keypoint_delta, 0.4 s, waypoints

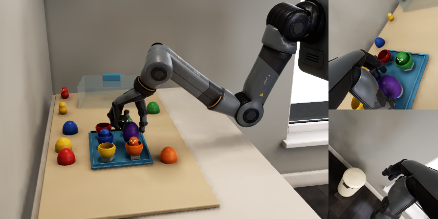R 608 395 1736, 0 100 0, -36 0 93, 96, tips 17 -13 122, 29 106 123, 6 107 125, -18 107 121. L -104 484 1183, 1 100 0, 92 -1 -40, 59, tips 16 -9 123, 27 -84 125, 6 -84 124, -13 -41 62. Base. Camera 1386, 0 34 94, 100 1 0

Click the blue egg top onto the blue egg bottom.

R500500500t500500500i500500500r500500500 L456455525498500504504500496t500500500i500500500m500499500r500501504
